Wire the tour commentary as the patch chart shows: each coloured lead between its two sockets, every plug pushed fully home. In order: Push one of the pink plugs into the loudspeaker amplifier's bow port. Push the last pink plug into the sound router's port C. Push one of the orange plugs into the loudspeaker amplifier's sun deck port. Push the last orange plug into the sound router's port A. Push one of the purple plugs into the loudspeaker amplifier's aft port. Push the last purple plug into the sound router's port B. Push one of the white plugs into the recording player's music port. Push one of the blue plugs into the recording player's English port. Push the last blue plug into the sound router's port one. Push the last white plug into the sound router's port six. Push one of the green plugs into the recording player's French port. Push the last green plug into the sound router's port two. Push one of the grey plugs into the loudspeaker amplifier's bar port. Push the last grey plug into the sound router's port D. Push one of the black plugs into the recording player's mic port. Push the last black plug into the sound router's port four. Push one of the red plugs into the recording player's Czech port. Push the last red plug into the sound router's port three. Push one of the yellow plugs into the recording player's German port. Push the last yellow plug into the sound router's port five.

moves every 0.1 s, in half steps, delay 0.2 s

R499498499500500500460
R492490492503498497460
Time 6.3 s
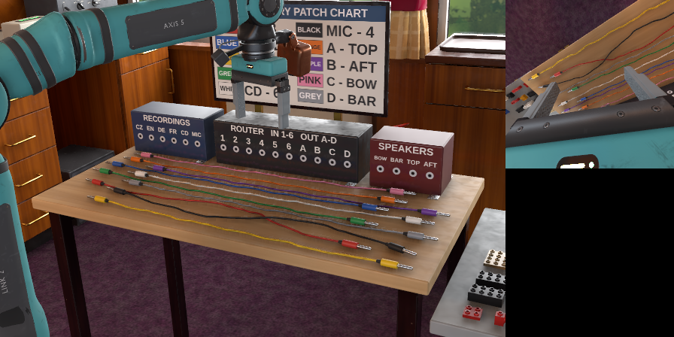C522 R500603562500600500429500571110

R480480480509492492460
R462462462514488486460
R443444444521482482461
R430432431523480481500
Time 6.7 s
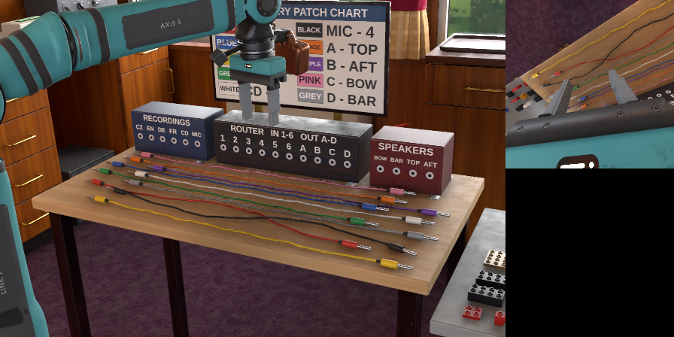C522 R499601560503600503427500569042

R423426424527480479500
R420422421526480479500
R420422420527480479500
R425426426528478480500
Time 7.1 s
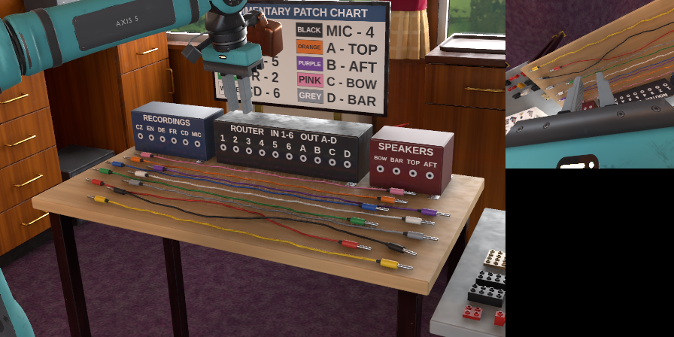C522 R490592551511598515421500562024

R431434435528478481500
R446446449525480483500
R459458463522482486500
R473472478517488489500
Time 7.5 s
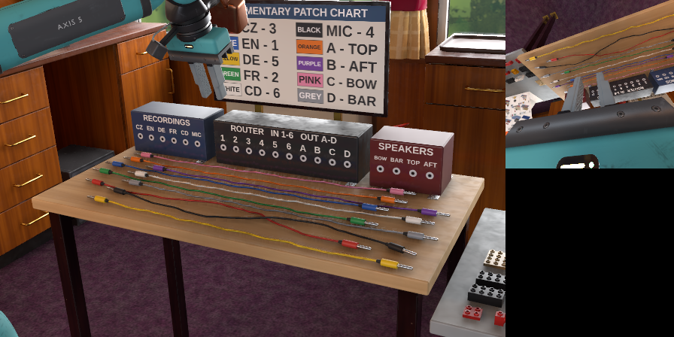C522 R477580539519593532414500551024

hold
hold
R497496497
hold
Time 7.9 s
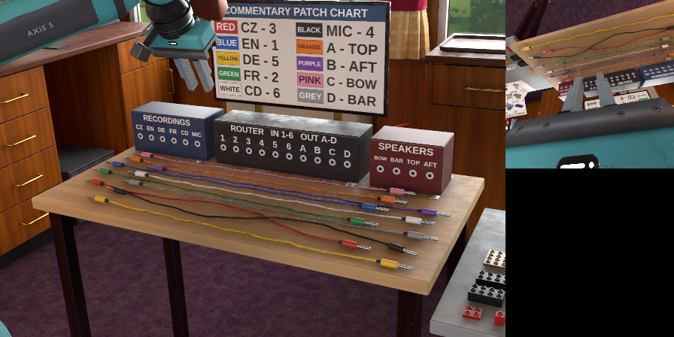C522 R474577537521589540412500547024

hold
hold
hold
R498498496
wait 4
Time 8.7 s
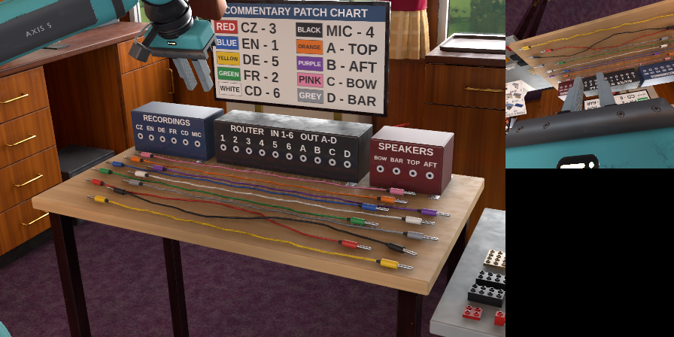C522 R474577536521589540412500547024

E492493
E474477
E459463
E458462
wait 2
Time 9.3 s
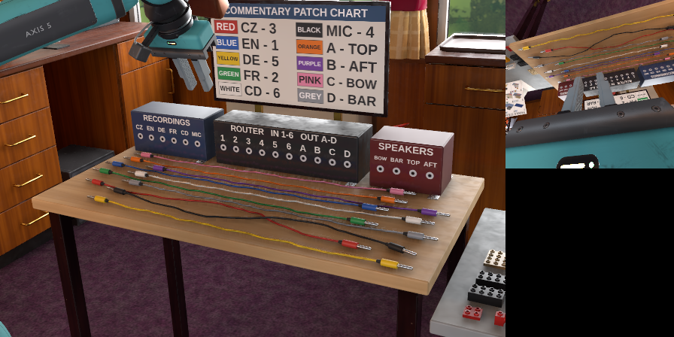C522 R474577536521589540412500547024

hold
hold
hold
hold
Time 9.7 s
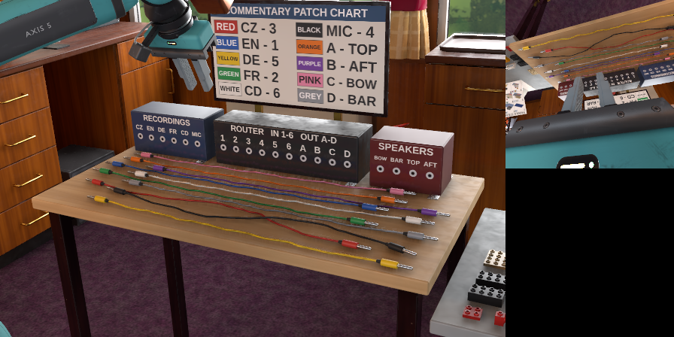C522 R474577536521589540412500547024

hold
R515510508499508503500
R533522519501518506500
R561542538500530509500
R582558552501538511500
R597568562501542513500
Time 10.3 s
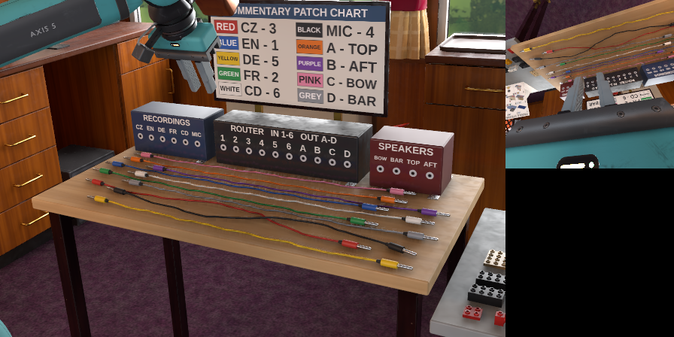C522 R478579539522590539415498553024

R605572568502542513500
R607574569503544513500
R606574569505544512500
R604574569506544511500
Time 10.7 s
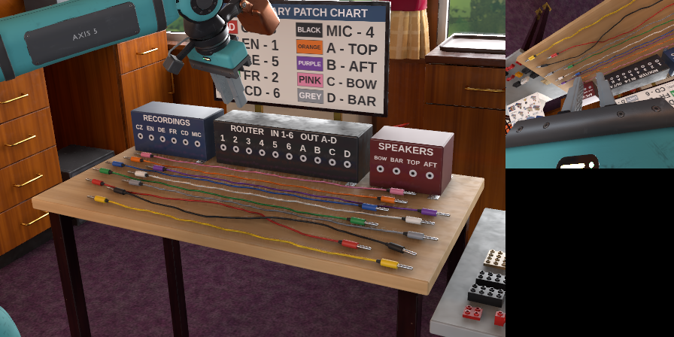C522 R493590548523591534429492570024

R604574570506544511500
R605574571507544511500
R607574571506544509500
R605574570508544510500
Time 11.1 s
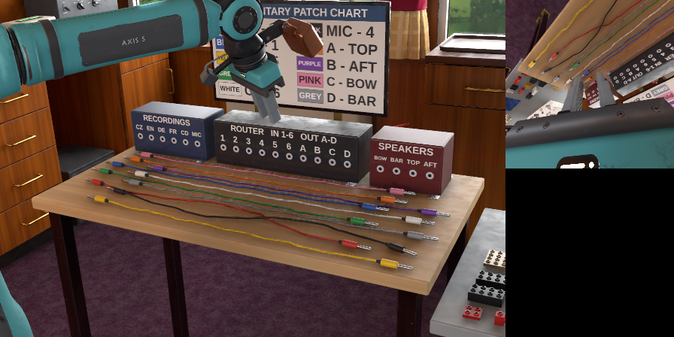C522 R507600558525592531445487582024

R606574569509542509500
R605574569509542509500
R606574570510542508500
R605572571510544508500
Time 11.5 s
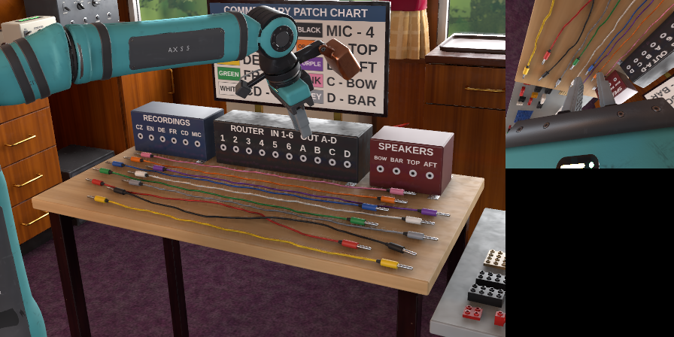C522 R526613570526592529469480593024

R605574572510544509500
R606574571511544508500
R607572572511542506500
R606572571512542505500
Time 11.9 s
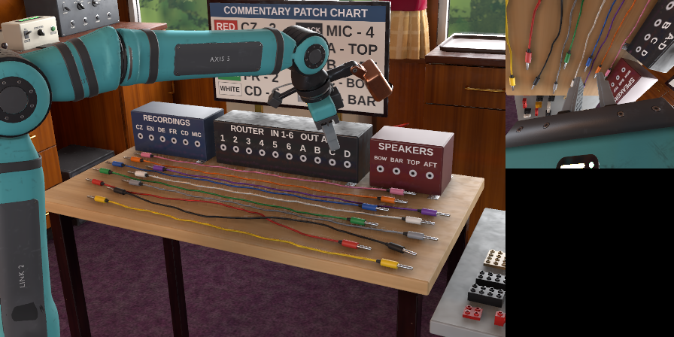C522 R540623579528592527489475596024

R606572571512542504500
R606572571512542504500
R605572571512542503500
R595564565512542502500
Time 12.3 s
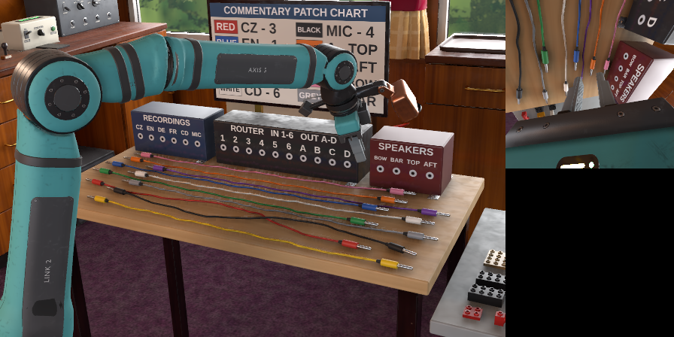C522 R556634590531592526511470595024

R581556555513542501500
R561542542513538501500
R544528530511532501500
R526516517
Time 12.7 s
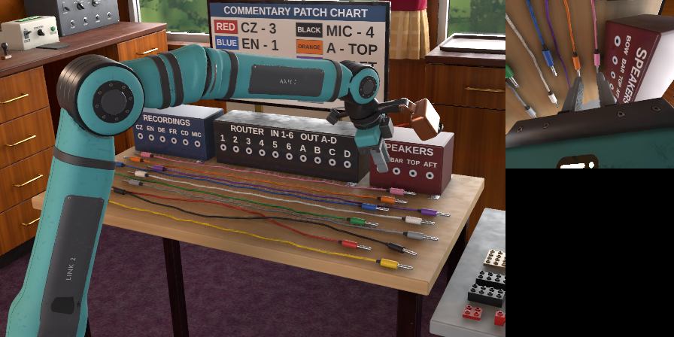C522 R572645600535591524535464587024

hold
R504500503502504499500
hold
hold
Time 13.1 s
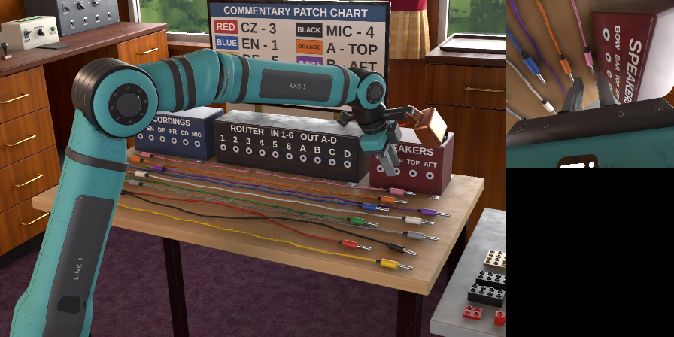C522 R575648603537590524542461582024

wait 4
R496496502
hold
hold
R503520510500500500497
R507544519
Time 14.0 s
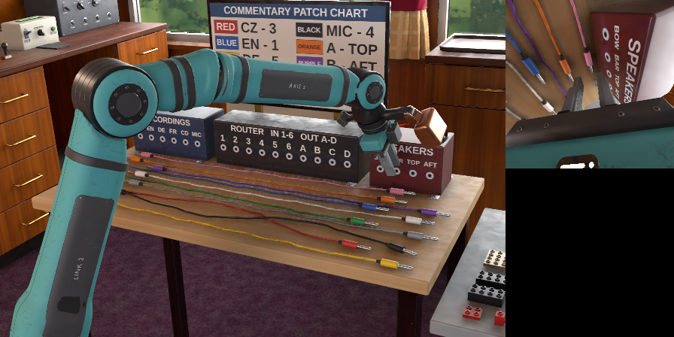C522 R575648603537590524542461582024

R512566528
R513574529
R511564526
R507552519
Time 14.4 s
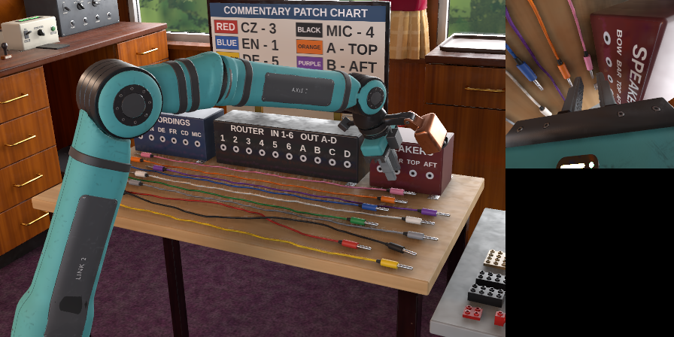C522 R577654606537590524542461582022

R505532513
R500520509
hold
hold
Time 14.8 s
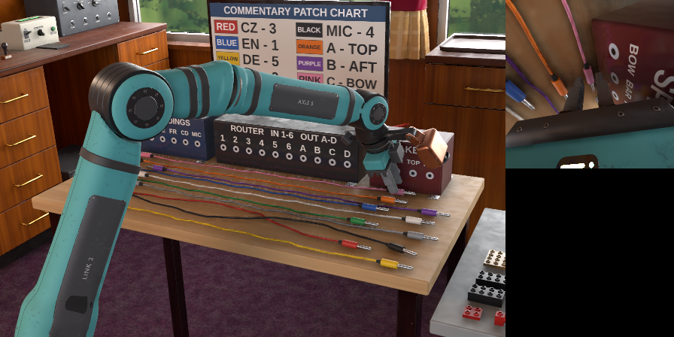C522 R578662608537590524542461582021

hold
R499496498499500498494
hold
hold
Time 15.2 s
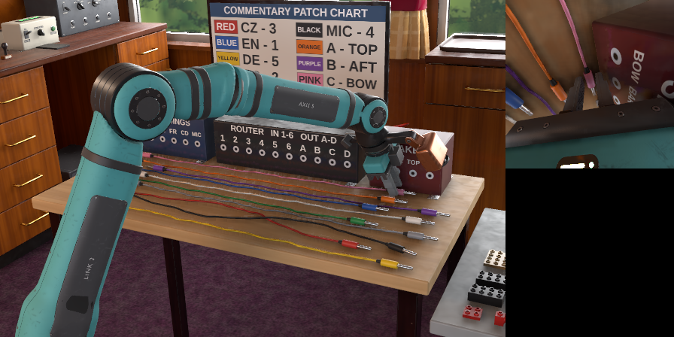C522 R578663609537590524542461582021

R498498501
hold
hold
R497500499
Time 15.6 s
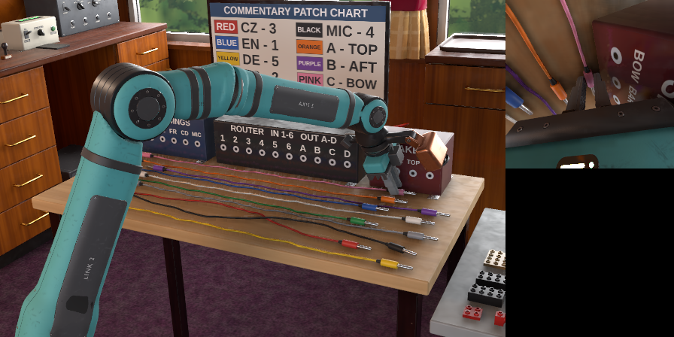C522 R578663609538590523542461582015

R495500494493500504500
R492502488486500507500
R489500483480500510500
R487502480477500512500
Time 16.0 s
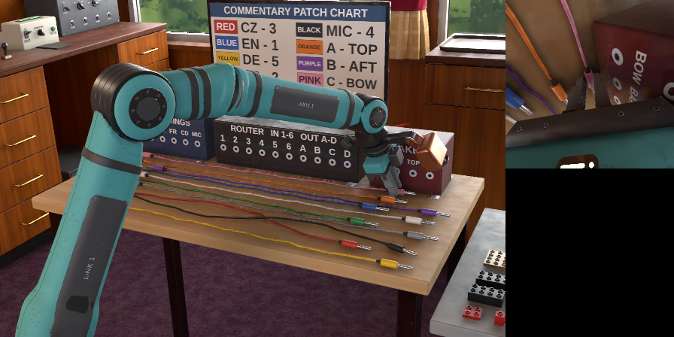C522 R578664609537590522542462582015

R486506478473500514500
R486508478471500515500
R486510478471500515500
R486512478470500515500
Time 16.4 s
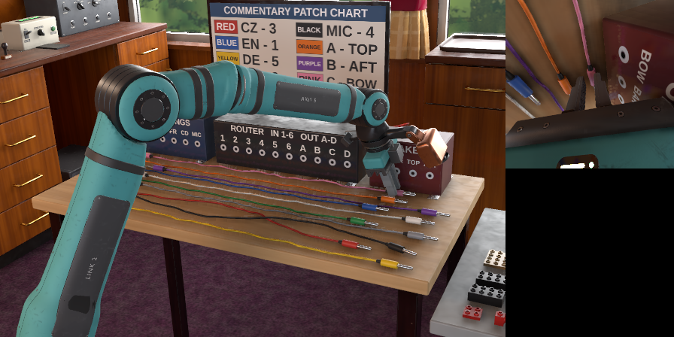C522 R576663606531594510544476586015

R485512476470500515500
R484512477469500518485
R487514484476500515500
hold
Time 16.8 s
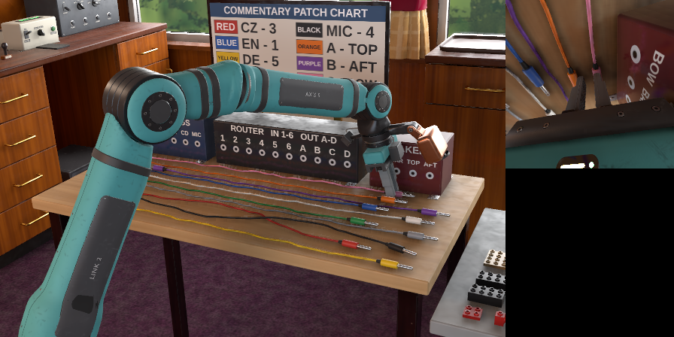C522 R575662602524597497545492589012

hold
hold
hold
hold
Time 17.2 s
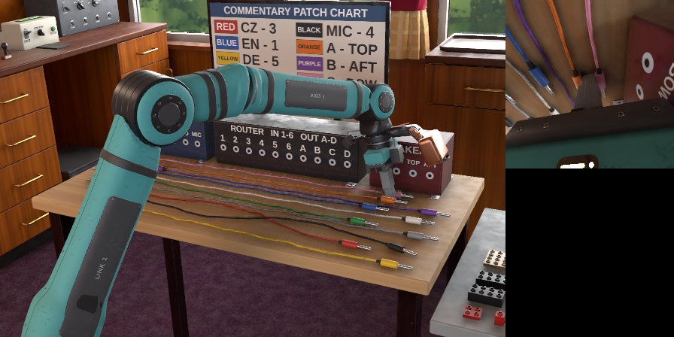C522 R574665601520598490546500589000

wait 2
R497484499
R497472499
R501462502504500495500
R503460505512498494521
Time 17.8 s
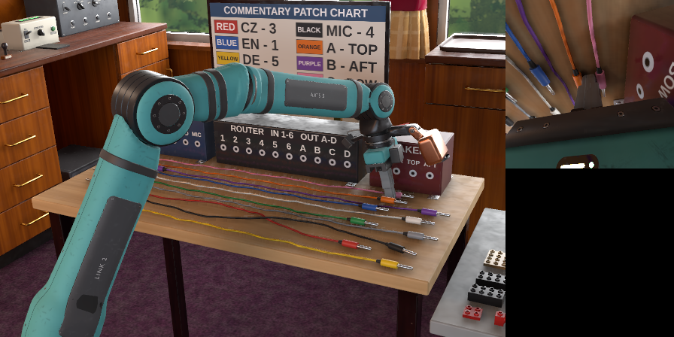C522 R574665601520598490546500589000

R505464511520498490500
R507468514523498488500
R507478514523500488500
R505486511521500489500
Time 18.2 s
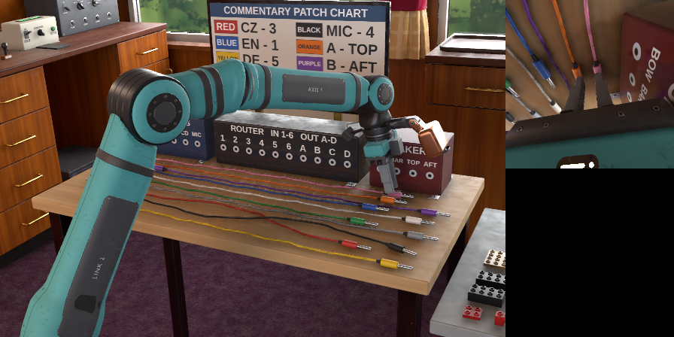C522 R574659602523597496545493589021

hold
R501494502
hold
hold
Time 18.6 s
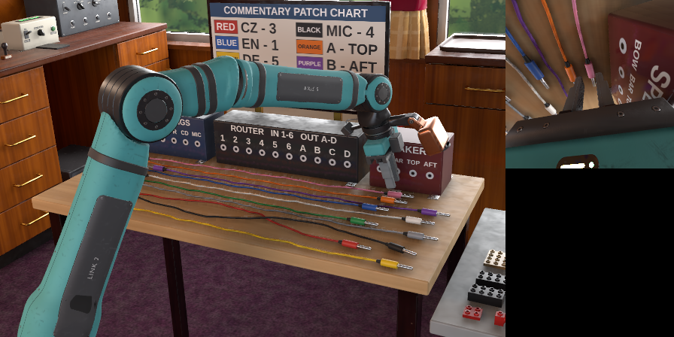C522 R576657604528596506544482588021

hold
R498504501
R499512503
R500518504
R500520504
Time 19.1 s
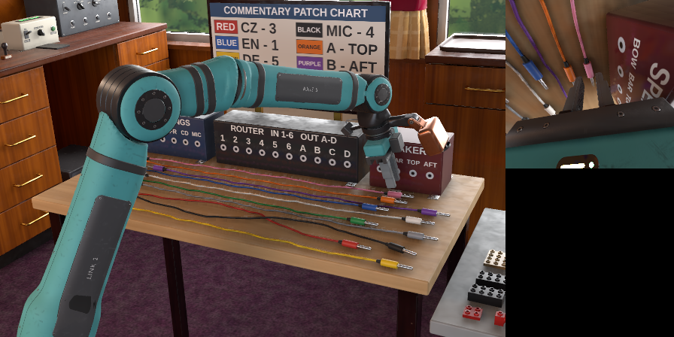C522 R576657604528596506544481588021

R500524504
R500528504
R500526504
R500518504
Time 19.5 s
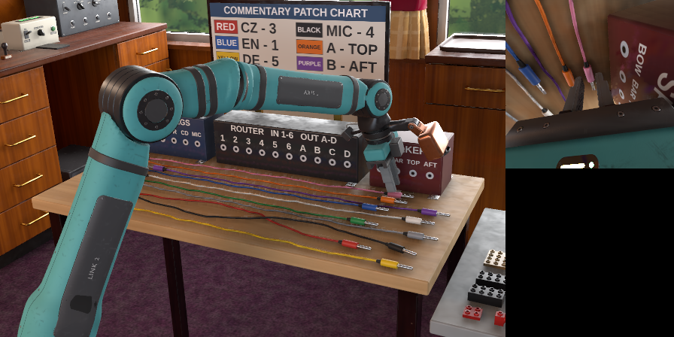C522 R576661605528596506544481588021

R499508503
R498502501
hold
R497498499500498500494
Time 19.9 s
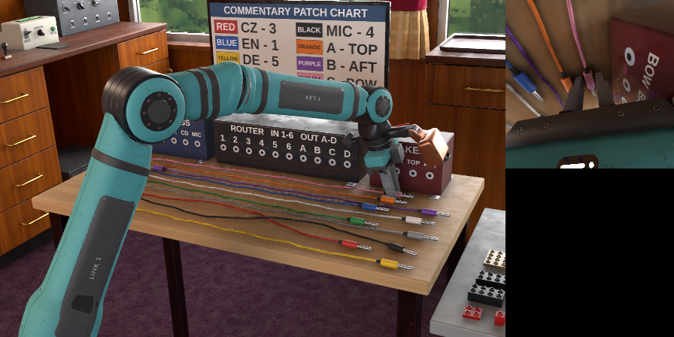C522 R576664605528596506544481588021

hold
hold
hold
hold
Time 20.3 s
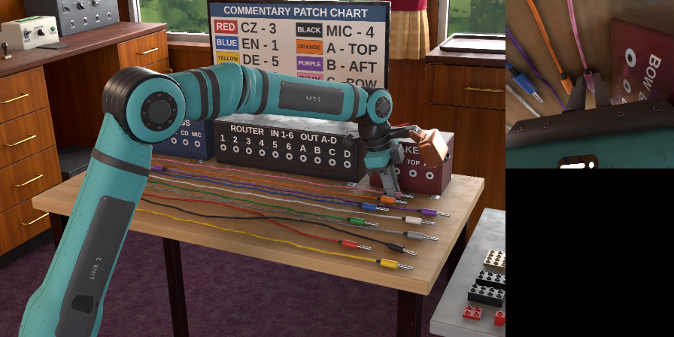C522 R576664605528596507543481588015

R498498501
R496500495496500500500
R491500487487500504500
R488500479478500511500
R484498472471500514500
R486498476473502513500
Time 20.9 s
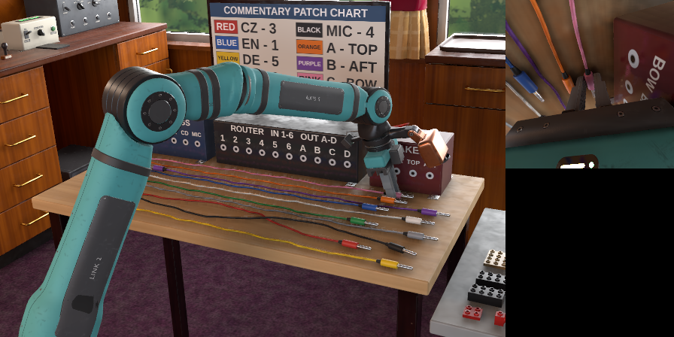C522 R576665604527596504543484589015

R489496483480500510500
hold
hold
R497496499498500501492
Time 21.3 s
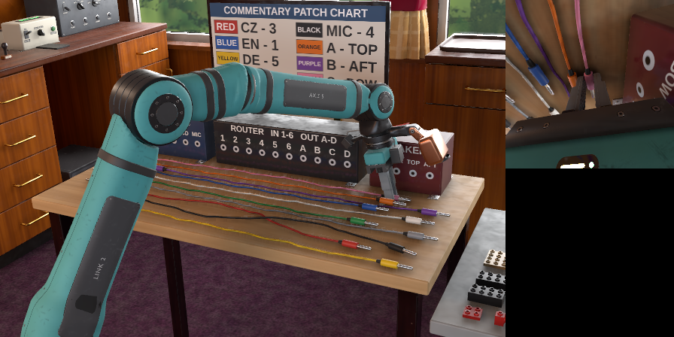C522 R574665601520597491544499590015

R497498499500500500492
R497498499500500500493
R497498499500500500494
R497498499500500500494
